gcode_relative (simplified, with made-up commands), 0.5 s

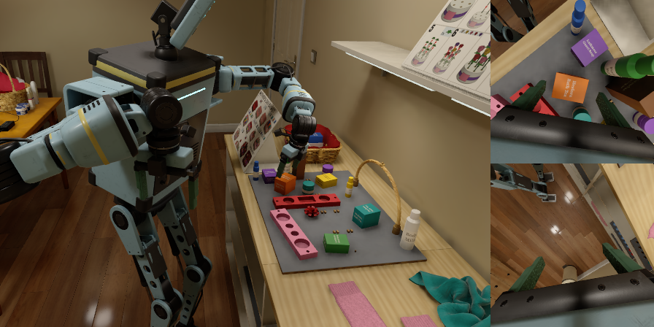R 297 -364 1140, 0 0 -100, 99 17 0, 110. L 350 312 921, -25 6 -97, 26 97 0, 96. Base. Camera 746 -923 1576, -38 81 -44, 90 44 3

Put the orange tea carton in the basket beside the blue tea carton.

T2 G91 G1 X-2.2 Y-1.5 Z-21.3
